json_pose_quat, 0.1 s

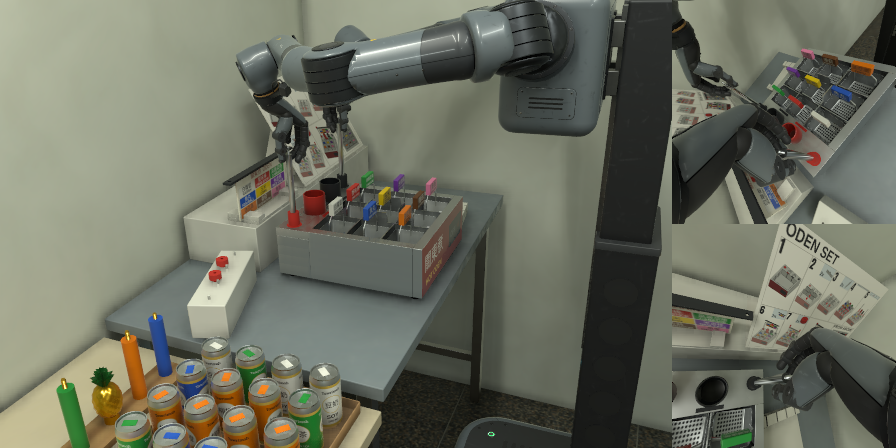R 593 -208 294, -19 12 -97, 79 -57 -23, 20, tips 16 28 123, 25 67 124, 6 62 123, -13 41 60. L 599 62 298, 7 22 -97, 28 93 23, 20, tips 16 -29 123, 26 -69 124, 6 -63 123, -13 -41 60. Base. Camera -81 1285 741, 39 -83 -40, -91 -40 -5
{"right": {"position": [0.593, -0.208, 0.294], "rotation": [0.098, -0.883, -0.455, 0.058], "gripper": 0.020, "thumb": [0.016, 0.028, 0.123], "index": [0.025, 0.067, 0.124], "middle": [0.006, 0.062, 0.123], "ring": [-0.013, 0.041, 0.060]}, "left": {"position": [0.599, 0.062, 0.298], "rotation": [0.019, 0.147, 0.982, 0.114], "gripper": 0.020, "thumb": [0.016, -0.029, 0.123], "index": [0.026, -0.069, 0.124], "middle": [0.006, -0.063, 0.123], "ring": [-0.013, -0.041, 0.060]}, "base": [0.000, 0.000, 0.000]}

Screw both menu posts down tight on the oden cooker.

{"right": {"position": [0.592, -0.208, 0.294], "rotation": [0.088, -0.766, -0.632, 0.077], "gripper": 0.024, "thumb": [0.016, 0.027, 0.124], "index": [0.025, 0.066, 0.125], "middle": [0.006, 0.068, 0.124], "ring": [-0.013, 0.040, 0.065]}, "left": {"position": [0.598, 0.064, 0.297], "rotation": [-0.009, -0.091, 0.989, 0.116], "gripper": 0.025, "thumb": [0.016, -0.026, 0.123], "index": [0.026, -0.066, 0.124], "middle": [0.006, -0.068, 0.124], "ring": [-0.013, -0.040, 0.064]}, "base": [0.000, 0.000, 0.001]}
